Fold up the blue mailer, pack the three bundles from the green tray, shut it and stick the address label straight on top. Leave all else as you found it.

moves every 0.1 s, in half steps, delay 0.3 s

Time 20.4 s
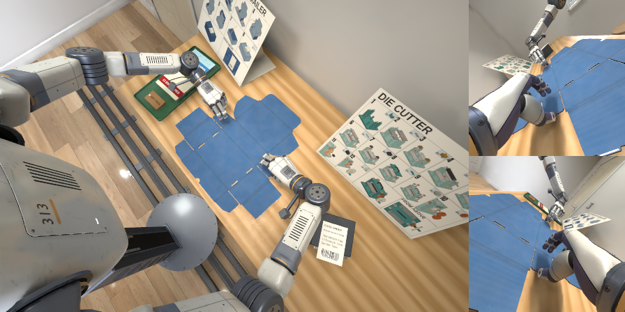C572 R518690296474591533442458570043t516518625i524575625m506575625r490540566l479539560e501634204 L469690355527591467442542570042t515482625i524425625m506425625r490460566l479461559e379621362

R519506492500496502500 L495504511500496500500
R510506503t501499500 L502504500
R493498517500498500500t499498500 L515498485t500502500
R486474519t498497500 L516474480
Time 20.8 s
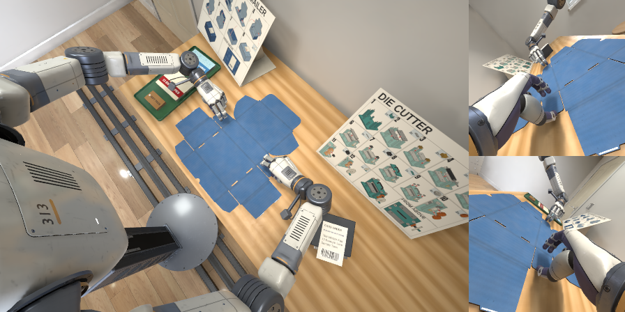C572 R520690296473591532441458569039t518521624i524575625m506575625r490540566l479539560e502634206 L468690356527591468442542569040t516480625i524425625m506425625r490460566l479461559e378621362

R488450517t497498500 L515450485e488476517
R484434520502500502500 L518434482498500498500t500496499e486472519
R476436528504500504500t498504500 L524436472496500496500t500495499e493478515
R465448537504500504500t499506500 L533448461496500496500t500493499
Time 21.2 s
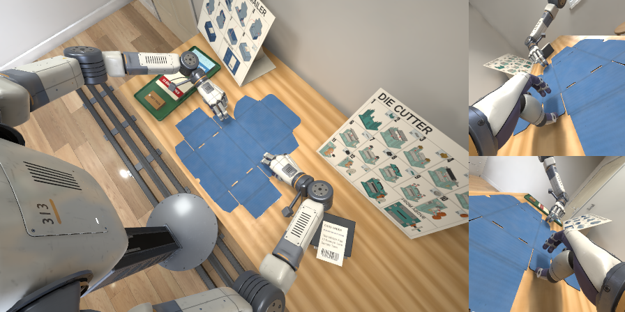C572 R518687298473591532441458569045t517515625i524575625m506575625r490540566l479539560e502633207 L470687354527591468441542569046t516486625i524425625m506425625r490460566l479461559e378620362

R460464548504500504500t499508500 L540464452494500497500t500493499
R455486554507500507500t499509500 L545488448491500495500t500493499
R453512556511500509500t499509499 L545510446489500491500t500494499
R458540550513500513500 L540536454487500489500t501498500
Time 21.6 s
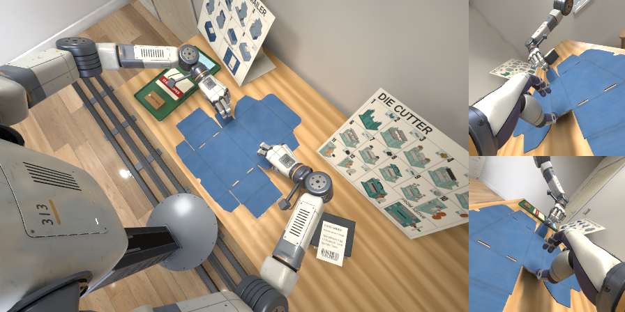C572 R513674305472590534442456568046t515514625i524575625m506575625r490540566l479539560e503632206 L476674347529590466442544568043t515483624i524425625m506425625r490460566l479461559e377616366

R467556539515500515500t499496501 L533554463485500487500t501503501
R482568522515500515500t498491502 L520570478483500488500t501507502e538550452
R493574509515500513500t498486503 L507574491485500487500t501512503e536544455
R496548504t499490501 L504548498489498491500t501509502
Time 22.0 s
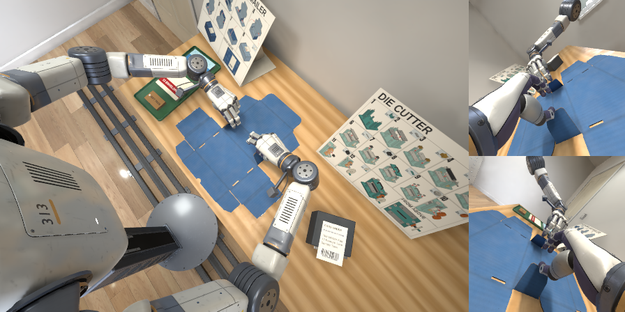C572 R505677314466585540444448565029t516531622i524575625m506575625r490540566l479539560e499635211 L484676338534585460445552565031t515471622i524425625m506425625r490460566l479461559e381620362

R498520502t500492500 Lt500507501
L500504500t500506501
R500504498500500500500t500493500 Lt499506501
Rt500493501
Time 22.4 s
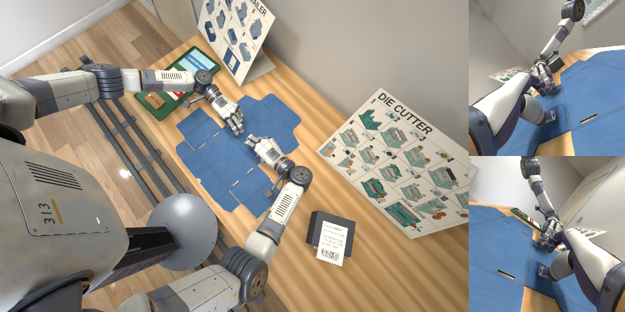C572 R503687316460579547449438560039t515521624i524575625m506575625r490540566l479539560e494639219 L486687336540579453449562559040t516480624i524425625m506425625r490460566l479461559e388629354

Rt501493501
hold
R495492488493500495500t501492501 L490492497507500505500t499507500
R483468471485500487500e516496430 L469468489515502513500
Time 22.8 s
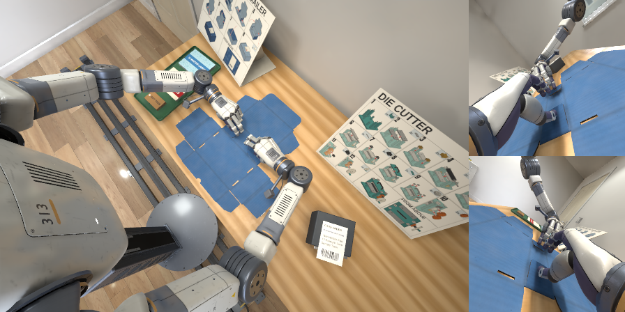C572 R503687316460579547449438559040t514520624i524575625m506575625r490540566l479539560e494639220 L486687336540579453449562559040t516480625i524425625m506425625r490460566l479461559e388629354

R473454444480500484500 L442452481520500516500
R465458421485500487500t500499500 L418458477517500512500t500501500
R461474405487500489500t500504499 L402472479513500511500t500497500
R465482403489500491500t500506499 L398482483511500509500t500495499e406452529
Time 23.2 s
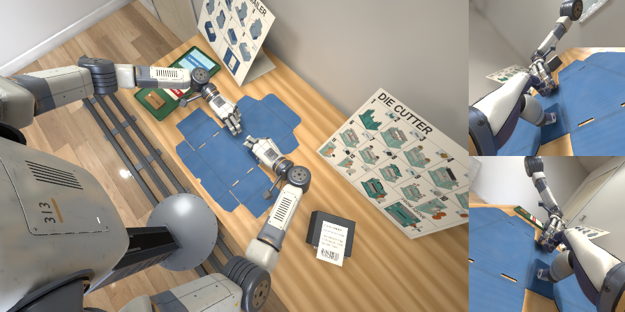C572 R501683313464584542445445563047t515513625i524575625m506575625r490540566l479539560e495639214 L482683335535584458446555564046t515486625i524425625m506425625r490460566l479461559e384627357

R467490405491500493500 L398490483507500507500e409454520
R467498403494500497500 L398498483505500506500t500497500e412462508
R465506401 L396506483t500499500e415470498
R467512401 L396514483e421470493
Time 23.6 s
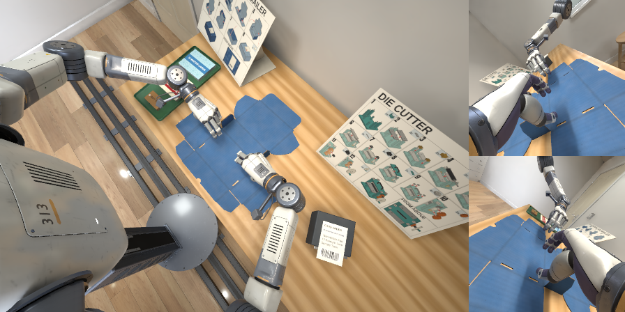C572 R494678292472590533441457568043t515517624i524575625m506575625r490540566l479539560e496635186 L460678331529590467441543568042t515482624i524425625m506425625r490460566l479461559e360615366

R467518401 L398518483
R469520402 L398520483
R475516426 L421514489
R486508461 L457508494
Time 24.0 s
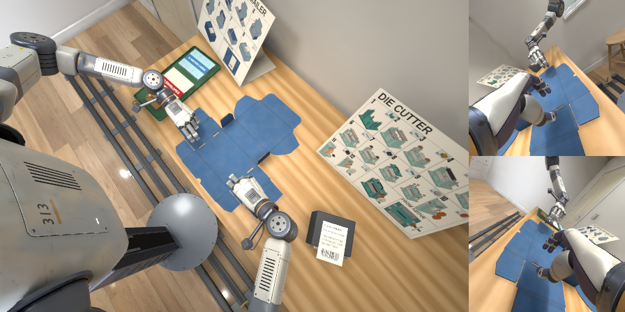C572 R488680274473591532441458569042t515518624i524575625m506575625r490540566l479539560e493631171 L442680327528591468441542569041t515481624i524425625m506425625r490460566l479461559e347610365

R497502490
hold
hold
hold
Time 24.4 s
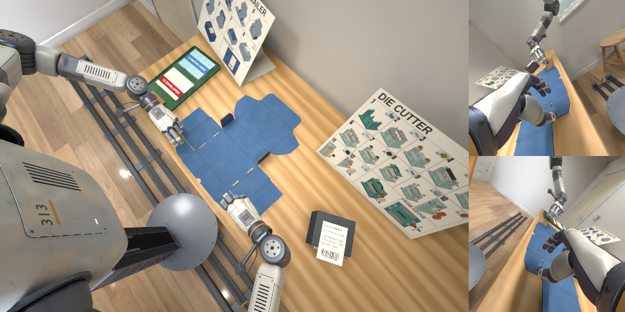C572 R484682261473591533441458569042t515518624i524575625m506575625r490540566l479539560e488626159 L429682325528591468441542569041t515481624i524425625m506425625r490460566l479461559e336605363

R498500500
hold
L500500500
hold
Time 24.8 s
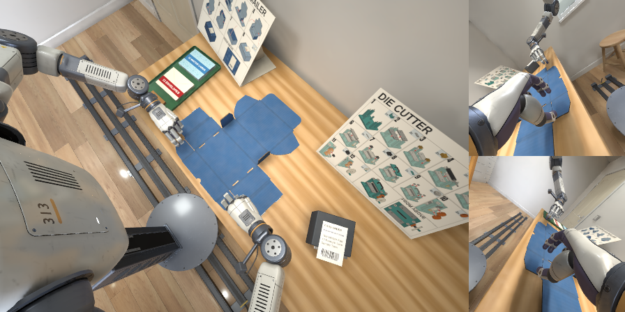C572 R484682261473591532441458569042t515518624i524575625m506575625r490540566l479539560e488626159 L429682325527591468441542569041t515481624i524425625m506425625r490460566l479461559e336605363

hold
hold
R502520502e503506508 L502520496
R504538504500498500500 L505538493
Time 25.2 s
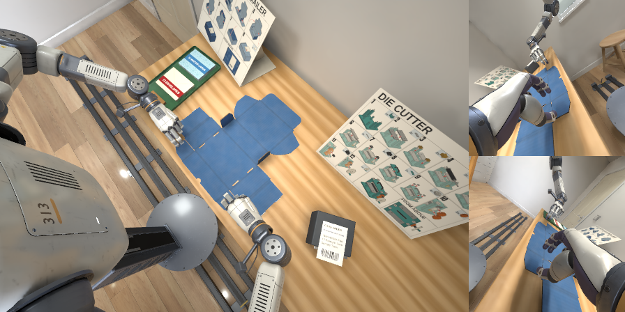C572 R484682262472591532441458569042t515518624i524575625m506575625r490540566l479539560e488626159 L429682325527591468441542569041t515481624i524425625m506425625r490460566l479461559e336605363

R503544506 L507544491
R499534508 L509536493500498500500
R489522515 L513522485
R482504520 L518502478
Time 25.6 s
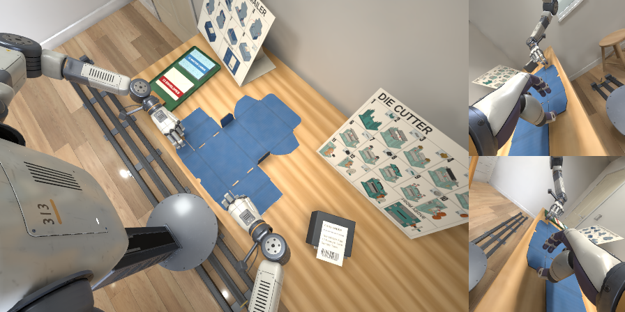C572 R484688262472591532441458568042t515518624i524575625m506575625r490540566l479539560e488628161 L430688324527591468441542569041t515481624i524425625m506425625r490460566l479461559e338609362

R482476520 L518474478
R487450515 L515448485e499470516
R484436520502500502500t500504500 L516434482498500498500
R476436526504500504500t500506500 L524436474496500496500t500494500
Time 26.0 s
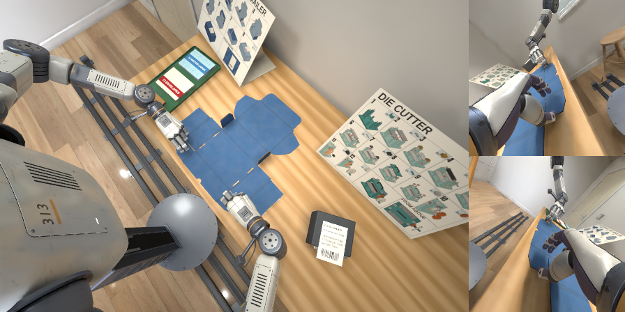C572 R482689265472591532440458568045t515515624i524575625m506575625r490540566l479539560e488630163 L433688321527591468440542568046t515486624i524425625m506425625r490460566l479461559e340611361

R467446537504500504500t500508500 L533448461496500496500t501492500
R460462546506500503500t501509500 L540462452495500494500t501491500
R453484554509498507500t501511500 L545484446491500493500t501490499
R451510557511498511500t501511499 L547510446487502491500t501489499
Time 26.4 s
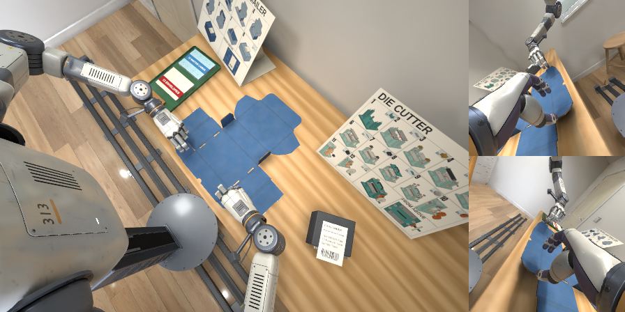C572 R479678269472590533441457568047t514513625i524575625m506575625r490540566l479539560e489628162 L436678318528590468440543568047t514487625i524425625m506425625r490460566l479461559e340607364

R456538550513500513500t501504500 L544536452485500489500t502497500
R467552539515500513500t501496501 L533550463485500487500t502504501e523570464
R480566520515500515500t500491502 L518564476485500485500t501509502e512570453
R491570507515500513500t500485503 L507570489485500485500t501514503e503566447
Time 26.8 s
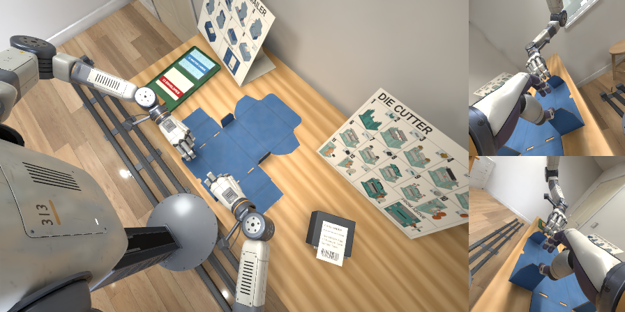C572 R470675279468587537442451565031t515529623i524575625m506575625r490540566l479539560e489633168 L445675307532587463443549566032t514472623i524425625m506425625r490460566l479461559e345611363

R498546502511502509500t500489501 L502546496489498491500t501510501
R502514504502500502500t499491500 L502514502498498498500t500509501
R521474510489500491500t499492500 L515478515511500509500
R546446516480500482500 L531460527524500518500t499510500i500497500m500497500
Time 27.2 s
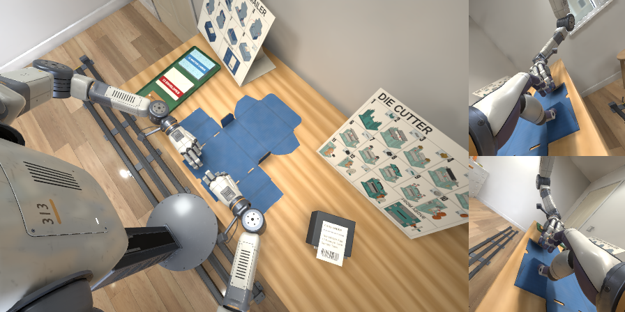C572 R466687283460579546448439559038t516522625i524575625m506575625r490540566l479539560e478642175 L449687303540579454448561559039t516479624i524425625m506425625r490460566l479461559e348627353

R572434516478500480500t499496500 L543460536532500521500
R589442506478500482500t500501500 L547478532534498519500t499506499i500495500m500495500
R595462485481500486500t500504500e563454504 L549492528534498517500t499501500i500497500
R595480465483500486500 L548498524534498517500t500498500e592436544
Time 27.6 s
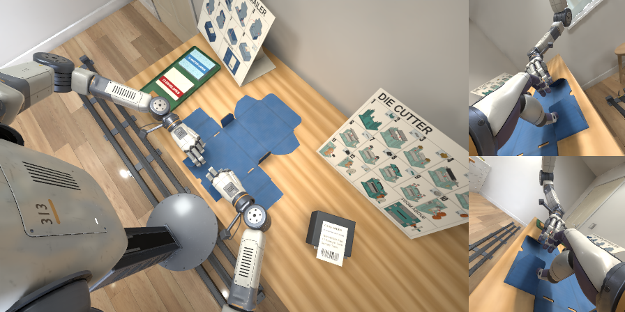C572 R474679286468587538442450565046t515514624i524575625m506575625r490540566l479539560e488637176 L453682308532588465443548567050t516488625i524423625m506423625r490460566l479461559e354618362

R592498450485500485500 L544502524536498519500t500497500e596436536
R589506442485500487500 L540508520536496519500t500497500e588450522
R587514440485500487500 L538514519534496519500e577472507
R587522440485500487500 L536516517532496515500e568486498
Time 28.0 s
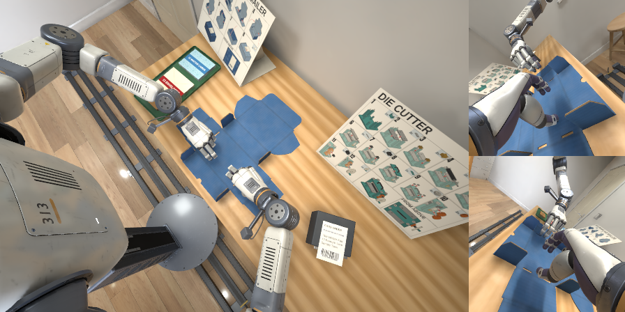C572 R491674281476593527438463570043t515517625i524575625m506575625r490540566l479539560e497630176 L461681313523596484438527574054t515489624i524420625m506419625r490460566l479461559e367610369

R583538442487500489500 L525510512523496510500e542498494
R572548449489500491500 L509504505
R543534468 L500500502
R515514489
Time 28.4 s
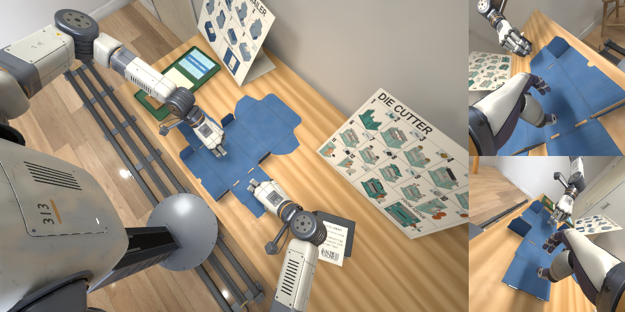C572 R509678269484597518436476573042t515518625i524575625m506575625r490540566l479539560e502624173 L468684318511599507435502576052t515487624i524420625m506419625r490460566l479461559e383602371

R500502500
hold
hold
R499520506496500496500 L499528494
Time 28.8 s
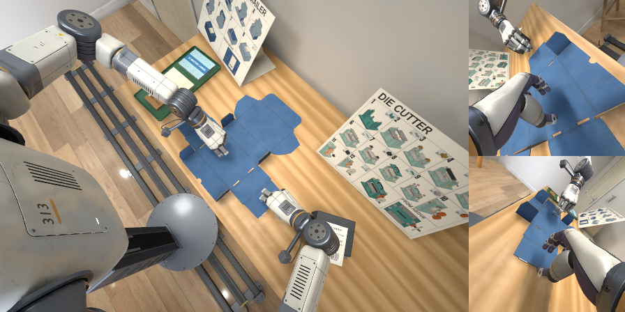C572 R517684263487598515435480574042t515518625i524575625m506575625r490540566l479539560e502623173 L469684318510599509434500575052t515487624i524420625m506419625r490460566l479461559e385603371

R495540511493500493500 L499554488
R493546513493498493500 L499562486
R493536513 L501546490
R488520517 L499528494
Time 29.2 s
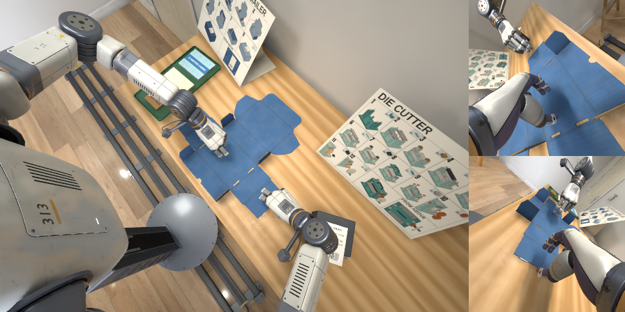C572 R517686264489599513435483574042t515518625i524575625m506575625r490540566l479539560e502623173 L468687317510599509434500575052t515487624i524420625m506419625r490460566l479461559e385604371

R482508522 Li500496501
R486504519 Li501494501
R497502510500500502500t500501500 Li502493501
R504498502511500511500 Lt502497500i502491501
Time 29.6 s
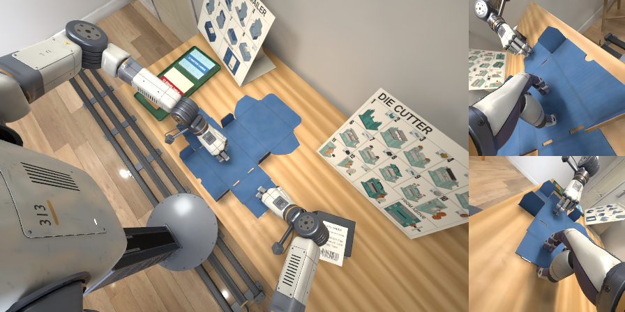C572 R514692266491599511434486574042t515518625i524575625m506575625r490540566l479539560e501626177 L469692315512599509434501575051t514489624i523424624m506419625r490460566l479461559e387608368

R506492497522500522500t500503500 Lt502496500
R508486495529500528500 Li502490502
R508482497531500527500t500505499 Li502489502
R506480497531500527500 Lt502496501i503488502
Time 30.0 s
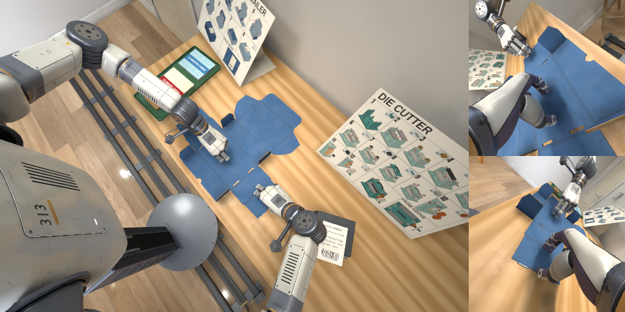C572 R513691268487598515435480573044t515516625i524575625m506575625r490540566l479539560e501627178 L469692315512599509434501575051t514489624i523424624m506419625r490460566l479461559e387608368

R506476497533500527500t500507499 Li503487501
R506472499533500527500t500509499 Lt502495500i503486501
R502470504531500527500t500511499 Li503485501
R495466511524500524500t500512499e495510511 Li503485501
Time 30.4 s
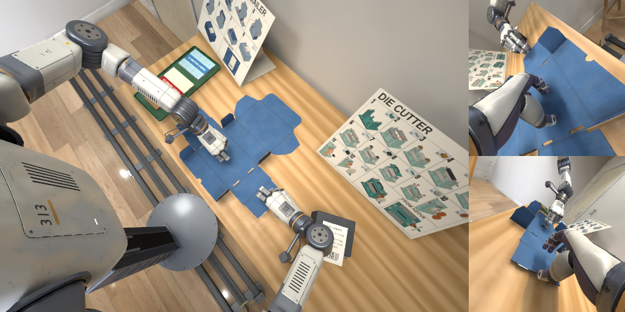C572 R514687267470589534441455566047t515513624i524575625m506575625r490540566l479539560e498631178 L469692315512599508434502575051t514488624i523424625m506419625r490460566l479461559e387608368

R488464519518500518500t500514499 Lt502495500i503484501
R480466526511498511500t501515499 Li503483501
R477472532t501517499 Li503482500
R478486528t501517498 Li503481500
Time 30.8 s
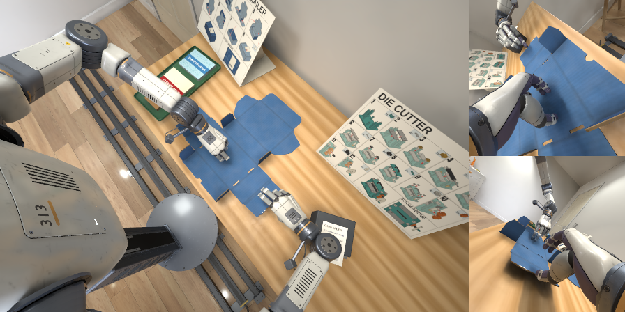C572 R514680267457576549450435557048t514512624i524575625m506575625r490540566l479539560e496633180 L469692315512599508434502575051t515488624i523424625m506419625r490460566l479461559e387608368

R488500517502500504500 Lt502495500
Rt500503499 Li503481500
Rt500493501 Li503481500
Rt499490502 Lt502498500
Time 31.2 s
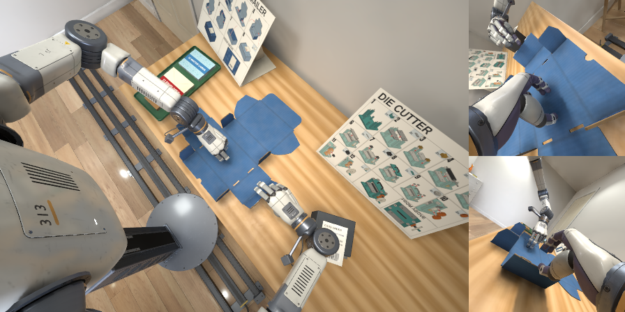C572 R510674272455573551451432554032t515528623i524575625m506575625r490540566l479539560e495633179 L469692316512599508434502575050t515486624i524422625m506419625r490460566l479461559e386608369

Rt500490502 Li503481500
Lt502498500i503480500
R508504501
R510506501 Lt502498500i503480499
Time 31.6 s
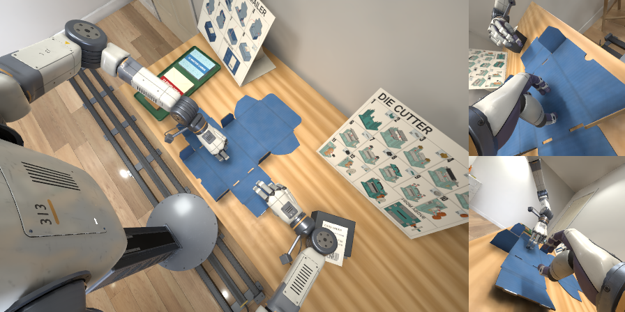C572 R509674272454572552452431554038t515522624i524575625m506575625r490540566l479539560e495634180 L469692316512599508434502575050t515485624i524422625m506419625r490460566l479461559e386608369

Lt502500500
hold
hold
Lt501492500i499503500m500503500
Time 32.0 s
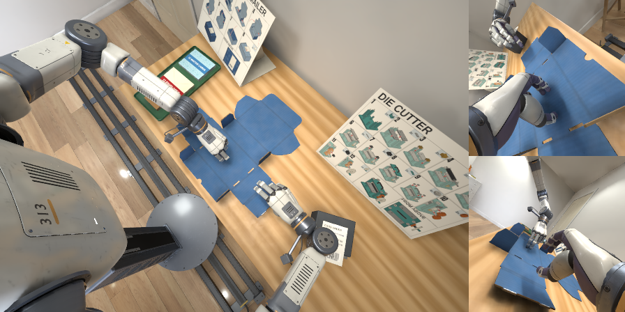C572 R510675272454572552452431554041t515519625i524575625m506575625r490540566l479539560e495634180 L469692316512599508434502575053t515485624i524415626m506419625r490460566l479461559e386608369

R506502497498500498500 Lt502478497i498515500m500510498r500499498l500500498
R520506482487500489500 Lt503464491i497524499m500517496r500500497l501500497
R533514469476500478500 Lt505460488i498526498m500516495
R533530467469500473500 Lt503481494m500507498r500500497l501499497
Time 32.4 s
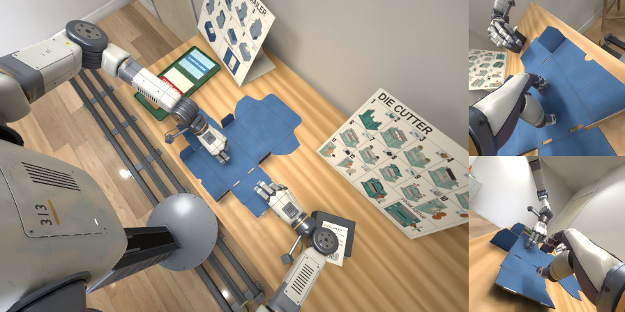C572 R510675272454572552452431554041t515519625i524575625m506575625r490540566l479539560e495634180 L469692315512599509434501575057t514486624i525408625m506421625r490460566l479461559e387608368

R522548478469500473500 Lt498530507i501507501m500485504r500500502l500500502
R509562493474500478500 Li501506501r500499503l500500502
R502546502485500487500 Ll500500502
Lt499518502i501507500r500500502l500500502
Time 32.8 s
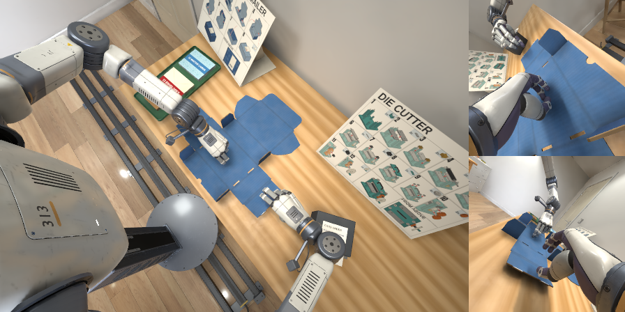C572 R516679265466585539443448564041t515519625i524575625m506575625r490540566l479539560e498630176 L470692313513599507434503575009t518451615i523417625m506436621r490460562l479460556e387609368

Lt500519502i501508500
Lt500520501i501508500
Lt500520501
L500502504500500500500t500520500i500507500
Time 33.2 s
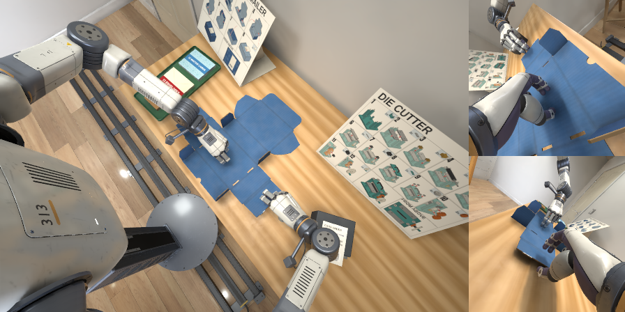C572 R517686264473591532440458568041t515519625i524575625m506575625r490540566l479539560e498629177 L470692314513599507434503575042t515475623i524417625m506420626r490460566l479461559e387609368

Lt501516500
hold
Lt500497501i500499500
Lt500494501i500497500
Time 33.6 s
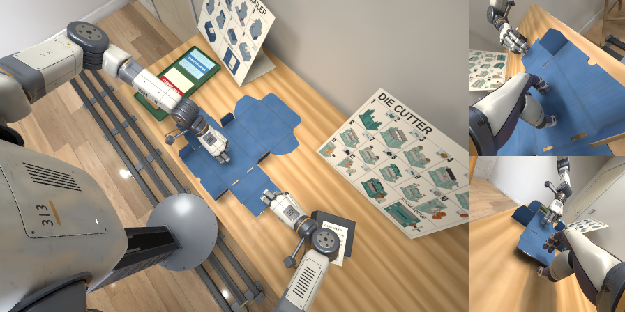C572 R517687265473591532440458568041t515519625i524575625m506575625r490540566l479539560e498629177 L470692314512599507434503575057t515494624i524423625m506420626r490460566l479461560e387609368

Lt500490500i500496500
Lt500489500i500496500
R498514502496500498500 L496514504500500502500t500489500i500496500
R494526503491500495500 L493528507502500504500t501491500i500496500
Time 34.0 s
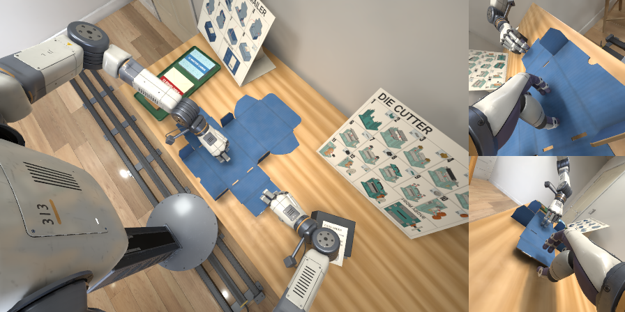C572 R517686265473591532440458568041t515519625i524575625m506575625r490540566l479539560e498629177 L470692314513599508434503575059t515496625i524424625m506420626r490460566l479461560e387609368

R481526516493500495500 L491532509t501491499
R473512533 L493532507502500504500t501491500i500497501
R479488530509500507500 Lt502491500
R497464512520500518500 Lt502491500
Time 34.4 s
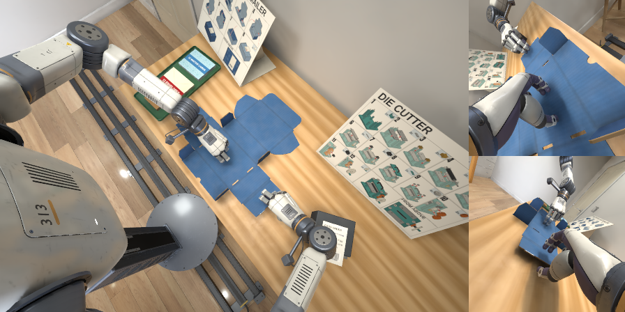C572 R516689265475593528439462569041t515519625i524575625m506575625r490540566l479539560e498630177 L469692315512599509434501575055t514490624i523420625m506420626r490460566l479461560e387609368

R506450501528500526500 Li501499501
R504448502529500528500 L496532504t503491500
R497442510526500524500
R490436521522500520500 Lt503491500
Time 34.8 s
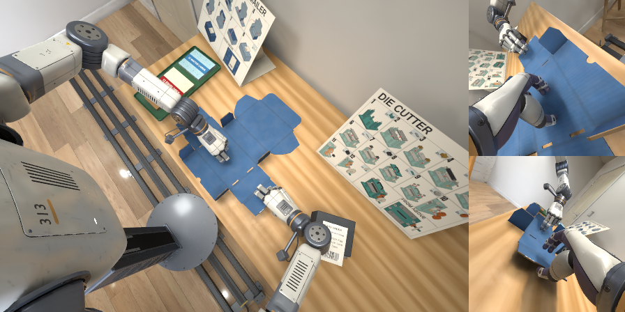C572 R512685269469588536442452566042t515518625i524575625m506575625r490540566l479539560e497631178 L469692315512599508434502575054t514488624i523419625m506420626r490460566l479461560e387608368

R477432534513500513500t499501499e499498494
R466434547 Li501499501
R457442556496500498500 Li502499501
R450450565489500491500t500503499 Lt502498500
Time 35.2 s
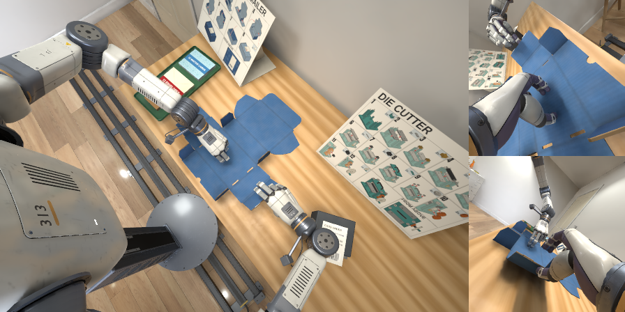C572 R509672272456575550450433556043t515517625i524575625m506575625r490540566l479539560e495633178 L469692315512599508434501575050t515484624i523419625m506420626r490460566l479461560e387608368

R446464569485500487500t500503500
R444476571485500487500 Lt502499500
R461488552489500491500 Lt501500500
R484496526t501502500 Lt501501500
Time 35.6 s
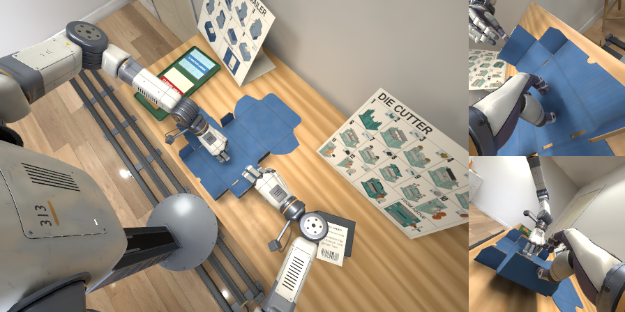C572 R500661282459578547448437558043t514517624i524575625m506575625r490540566l479539560e496632178 L469692315512599508434502575047t516482624i524420625m506420626r490460566l479461560e387608368

Lt501502501
R504502502t501502500 Lt501503501
Lt501503501i501498501
Lt501504501
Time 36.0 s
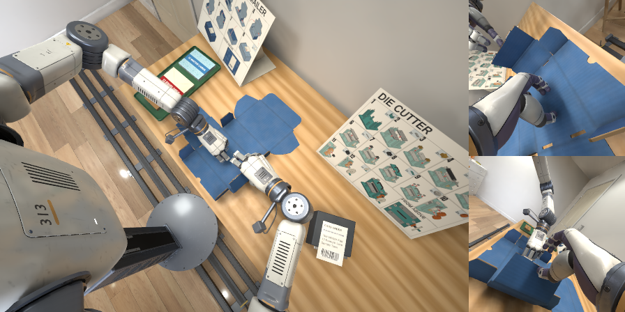C572 R493658290463583542445444562042t515518624i524575625m506575625r490540566l479539560e498632182 L469692315512599508434502575048t516483624i524420625m506420626r490460566l479461560e387608368

Li501497501
Lt500505501
Li501496501
R503504506 Lt500506501
R501504508 Lt500507501
Re506494499 Li501495501
Lt500508500
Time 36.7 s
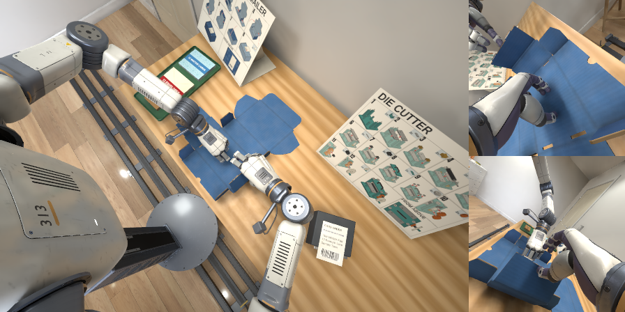C572 R493658290463583542445444562041t515519624i524575625m506575625r490540566l479539560e498632182 L470692315512599508434502575048t516484624i524421625m506420626r490460566l479461560e387608368

Rt501500500 Li501494501
Lt500509500
R501494506494500497500t500502500i500499500m500499500 L489518515498500504500t500503500i501498500m500502500
R495472512485502487500t500507499i500496499m500497499r500500499l500500499 L483482530490502503500
